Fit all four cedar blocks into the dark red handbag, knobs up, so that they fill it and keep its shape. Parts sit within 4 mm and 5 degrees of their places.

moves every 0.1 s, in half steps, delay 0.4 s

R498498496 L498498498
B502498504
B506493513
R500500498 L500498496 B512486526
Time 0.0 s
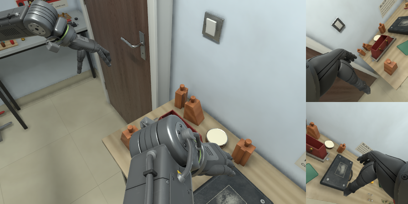C546 R522606299500600500592500539081t513490603i518589604m503590605r489590602l476588586e489555214 L447602389500600500408500460081t513510603i518411604m503410605r489410602l476412586e353577393

B518479539
B523473551
B528469560
B532465568
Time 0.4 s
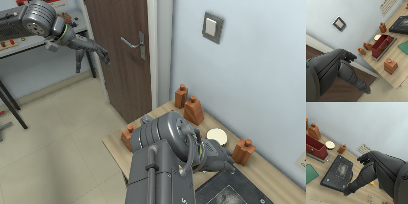C546 R523606302500600500591500542081t513490603i518589604m503590605r489590602l476588586e491555215 L446602390500600500409500458081t513510603i518411604m503410605r489410602l476412586e353576392

B535463573
B536461577
B536461577
B536462576
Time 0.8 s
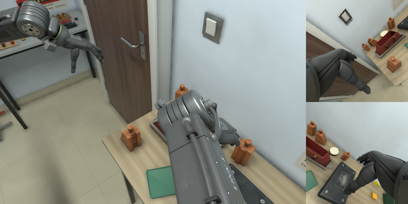C546 R530606317500600500583500556081t513490603i518589604m503590605r489590602l476588586e510555226 L441602392500600500417500444081t513510603i518411604m503410605r489410602l476412586e348576381

B534464571
B530467565
B526471556
B521477546
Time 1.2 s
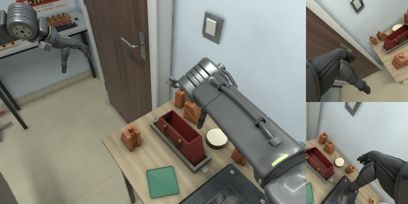C546 R535606341500600500568500573081t513490603i518589604m503590605r489590602l476588586e536555248 L431602394500600500432500427081t513510603i518411604m503410605r489410602l476412586e344576362

B515483534
B509489521
hold
hold
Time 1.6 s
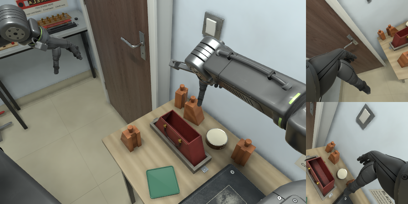C546 R536606362500600500554500584081t513490603i518589604m503590605r489590602l476588586e554555271 L423602394500600500446500416081t513510603i518411604m503410605r489410602l476412586e343577346

hold
hold
hold
hold
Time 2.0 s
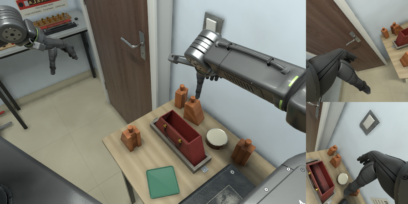C546 R535606367500600500549500587081t513490603i518589604m503590605r489590602l476588586e559555280 L421602394500600500451500413081t513510603i518411604m503410605r489410602l476412586e343577340

hold
hold
hold
hold
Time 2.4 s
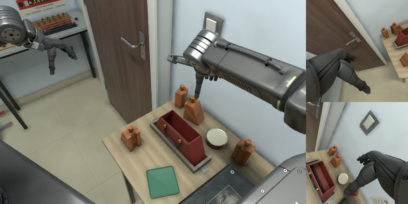C546 R534606367500600500550500587081t513490603i518589604m503590605r489590602l476588586e559555280 L421602394500600500451500413081t513510603i518411604m503410605r489410602l476412586e344576340

Li501500500r500509501l500502501
Lm501500500r500536496l502520506
Li502500500m502500500r502554473l505545497
Lr502545457l506552474
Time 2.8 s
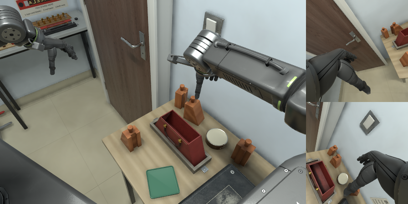C546 R534606367500600500550500587081t513490603i518589604m503590605r489590602l476588586e559555280 L421602394500600500451500413081t513510603i518411604m503410605r489410602l476412586e344577340

Lr502522461l504534460
Ll502512467
Ll500501487
Li500501500r500499496l500499495
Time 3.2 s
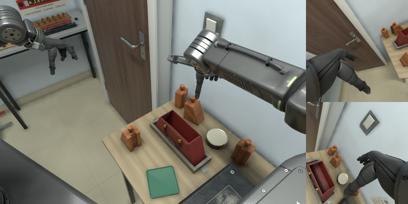C546 R534606367500600500550500587081t513490603i518589604m503590605r489590602l476588586e559555280 L421602394500600500451500413081t513510603i519411604m505410605r490456589l479445590e344577340

L509506493500502500500t500494501i500509501m500506500
L522518489500506500500t500489501i500514501m500512500
L539536481500510500500t500489501i500514501m500512500r500500499
L558554473500514500500t500488500i500512500m500512500
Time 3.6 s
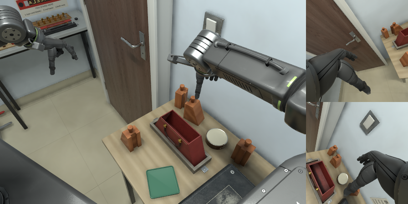C546 R534606367500600500550500587081t513490603i518589604m503590605r489590602l476588586e559555280 L421602394500600500451500413081t513511603i520411604m505410605r491467559l482468552e344577340

L570568468500518500500t500488500i500511500m500512500
L579576463500520500500t500487500i500510500m500512500e537486541
L583580462500520498500t500494500i500505500m500505500e543486546
L585582460500520498500t500496500i500503500m500505500
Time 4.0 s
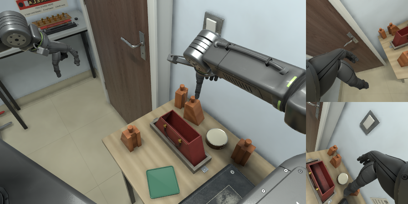C546 R534606367500600500550500587081t513490603i518589604m503590605r489590602l476588586e559555280 L425606392500600500447500415064t513500605i520426606m505422605r491466556l482467550e344576341

L585582460500522498500t500497500m500503500
L585582460500522498500t500499500i500502500m500502500
L583582462500522498500t500493499i500504499m500503499r500500498l500500499
L583582462500520498500t500499500i500501500m500501500r500500499l501500500
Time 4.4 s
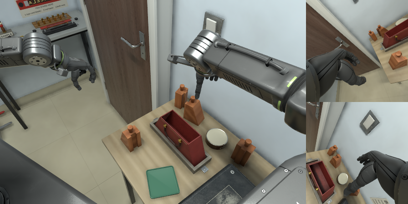C546 R534606367500600500550500587081t513490603i518589604m503590605r489590602l476588586e559555280 L438620387499600500438499422041t513488605i520436606m505433605r491466556l482467550e350573347

L579578463500518498500t500499500i500499500r501500500
L573570467500516498500r500500501
L564562472500512500500e580518540
L560558473502510500500e577522533
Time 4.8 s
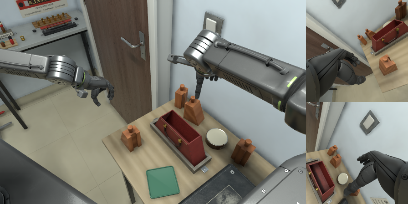C546 R534606367500600500550500587081t513490603i518589604m503590605r489590602l476588586e559555280 L453634380500600500428499430034t513484604i520439605m505437605r491466555l482467549e361571357

L551550476502508498500e565524526
L541542481
L526524487500502498500
L511512491
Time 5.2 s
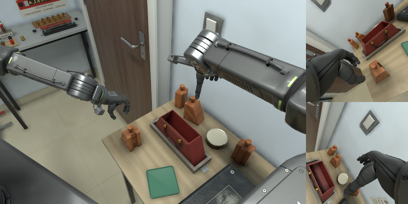C546 R534606367500600500550500587081t513490603i518589604m503590605r489590602l476588586e559555280 L465647375499600499422499437035t513484604i520437605m505437605r492466556l483467550e376573365

L502504496
hold
hold
hold
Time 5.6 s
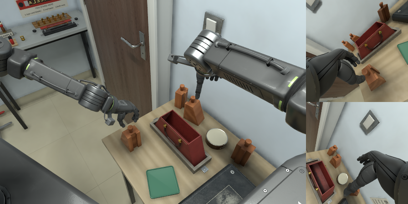C546 R535606367500600500550500587081t513490603i518589604m503590605r489590602l476588586e559555280 L472654372500600500420500440035t513485604i520437605m505437605r492466556l483467550e385577369

hold
hold
L498496496
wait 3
L498502498
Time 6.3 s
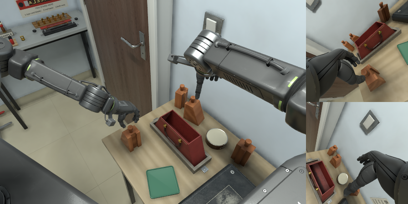C546 R535606367500600500550500587081t513490603i518589604m503590605r489590602l476588586e559555280 L472654372500600500420500439035t513485604i520437605m505437605r492466556l483467550e386578369

L498514498
L498526498
L500538500
L500544500
L498542498
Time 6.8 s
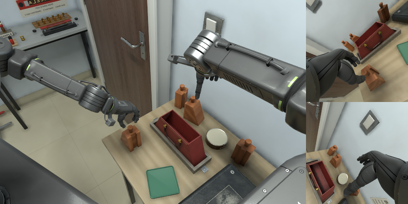C546 R534606367500600500550500587081t513490603i518589604m503590605r489590602l476588586e559555280 L472654372500600500420500439035t513485604i520437605m505437605r492466556l483467550e386578369

L498536498
L498522498
hold
hold
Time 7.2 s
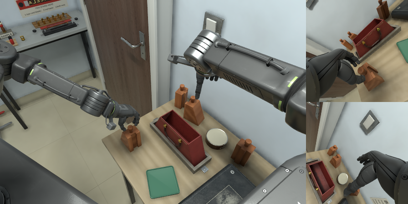C546 R534606367500600500550500587081t513490603i518589604m503590605r489590602l476588586e559555280 L472660372500600500420500439035t513485604i520437605m505437605r492466556l483467550e387582370

Lt500497500i500503500m500503500
Lt500492500i500509500m500508500
Lt500488500i500512500m500512500
Lt500489500i500511500m500511500
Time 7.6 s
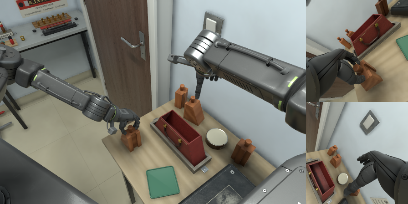C546 R534606367500600500550500587081t513490603i518589604m503590605r489590602l476588586e559555280 L472665372500600500420500439035t513485604i520437605m505437605r492466556l483467550e387585370

Lt500496499i500502499m500502499
Lt501493497i499504498m500503498r500500498l500500499
R500500496 L500496498t501490497i499505498m500504498l500500498
R512500483500496500500 L500482498r500500497e502480502
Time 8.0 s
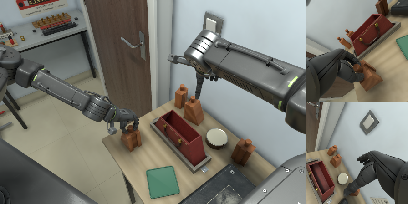C546 R534606367500600500550500587081t513490603i518589604m503590605r489590602l476588586e559555280 L472665372500600500420500439018t513476605i520446606m505446606r492466556l483467550e387585370

R526498469500492500500 L500462498i499506499l500500498e502470502
R549498446500488500500 L502432496t500491497i499506498m500505498r500500498l501500498
R565498427500484500500 L506406497502500502500t500490497i499507498r500500498
R574498418500480500500 L518386498i499506498m500506497r500500498l500500498
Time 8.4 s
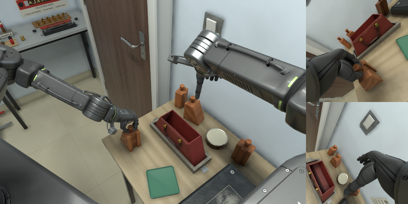C546 R535606367500600500549500587081t513490603i518589604m503590605r489590602l476588586e559555280 L472665372500600500420500439011t513472603i520448605m505449604r492466554l482467549e387585370

R572498420500480500500 L530380500502502504500t501490497r500500498l500500498e519424496
R558500435500484500500 L552386502501502506500r500500498e546422500
R542500453500490500500 L570398506503502510500
R523500475500494500500 L592420509503502512500i499505499r500499498l500499498
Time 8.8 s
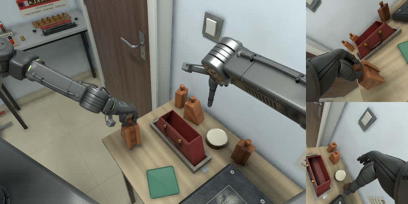C546 R543606358500600500542500591081t513490603i518589604m503590605r489590602l476588586e565557270 L473653372500600500420500439009t513471604i520450605m505449605r492466552l483467546e386578369

L609442511503502512500
L621464513505502513500
R498498498 L623480513505502513500e641486487
L617492512505500513500r500499499l500499499
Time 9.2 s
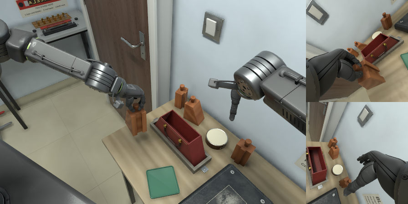C546 R553606347500600500534500594081t513490603i518589604m503590605r489590602l476588586e570561254 L482634373495600502420497440009t513472604i520450605m506449604r492467550l482467545e392565369

L609500511505500511500
L592506509505500509500
L574510507503502506500
L552518506503502504500
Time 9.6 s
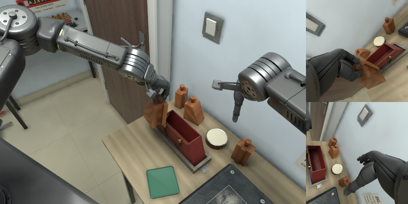C546 R554606347500600500533500594081t513490603i518589604m503590605r489590602l476588586e571562252 L503628376487599503420491441009t513472604i520450605m506449604r492466548l482466543e414560368

L535522506
L518518504
hold
hold
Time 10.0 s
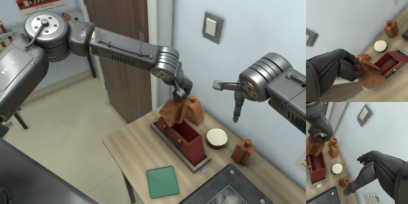C546 R554606347500600500533500594081t513490603i518589604m503590605r489590602l476588586e571562252 L519629377481598505420487441009t513472604i520450605m506449604r492465547l482465542e433562364

hold
hold
hold
R496498498
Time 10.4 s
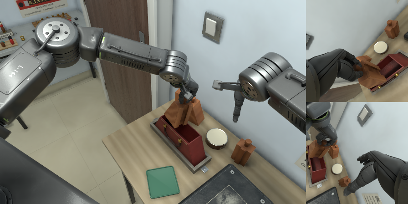C546 R554606347500600500533500594081t513490603i518589604m503590605r489590602l476588586e571562252 L523632378480598506420487441009t513472604i520450605m506449604r492465547l482465542e439565362

R494496497 L496498500
hold
hold
hold
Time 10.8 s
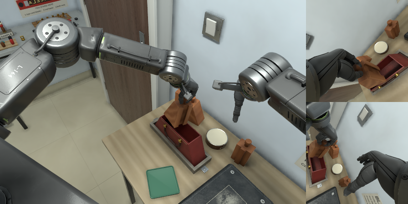C546 R554606347500600500533500594081t513490603i518589604m503590605r489590602l476588586e571562252 L523632378480598506420487441009t513472604i520450605m506449604r492465547l482465542e439565362

L496496500
hold
L496498500500496500500
L496500500500492500500m499507497r499499499
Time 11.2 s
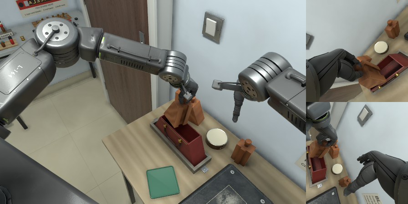C546 R554606346500600500533500594081t513490603i518589604m503590605r489590602l476588586e571562252 L523632378480598506420487441009t513472604i520450605m506449604r492465547l482465542e439565362

L496502500502488500500
L496504500502482500500
L496506500502480500500
L496504498500482500500e515498492
L496506498500488500500
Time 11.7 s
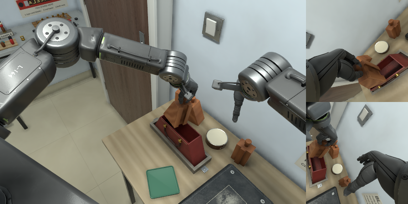C546 R554606346500600500533500594081t513490603i518589604m503590605r489590602l476588586e571562252 L523632378480598505422487439009t513472604i520450605m505449604r492464547l482465542e439565362

L498508500
L498512500
L496514500
L500512502502500498500
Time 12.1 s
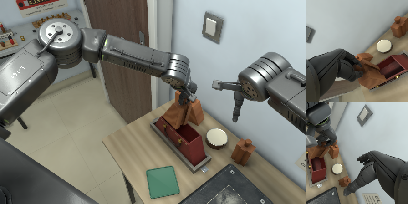C546 R554606346500600500533500594081t513490603i518589604m503590605r489590602l476588586e571562252 L522633378479598504429488431009t513472604i519450605m505450604r491464547l482465542e441565361

L507506505504500497500
L505504505507500491500
L494504497512500485500
L481504490514500482500
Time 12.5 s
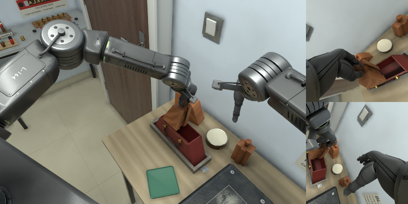C546 R554606346500600500533500594081t513490603i518589604m503590605r489590602l476588586e571562252 L523636378479598503430488430009t513472604i519450605m505450604r491464547l482465542e442566361

L476504483515500478500e463508520
L476504483512500481500e465518520
L480504485e478516513
L485502490
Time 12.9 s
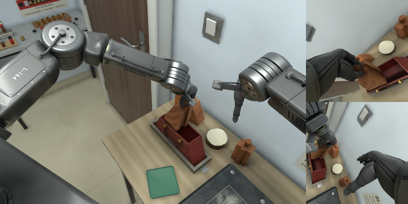C546 R554606346500600500533500594081t513490603i518589604m503590605r489590602l476588586e571562252 L523637379485599508429495429009t512472604i519450605m505449605r491464547l482465542e442567361

hold
hold
hold
hold
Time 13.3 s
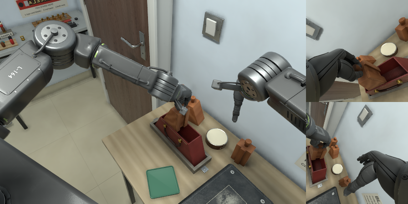C546 R553606346500600500533500594081t513490603i518589604m503590605r489590602l476588586e571562252 L520638377495599515430507429009t513472604i519450605m505450605r491464547l482465542e436568365

L494512503500502500500
L491526509
L484542516498504500500
L479550524
L474558529
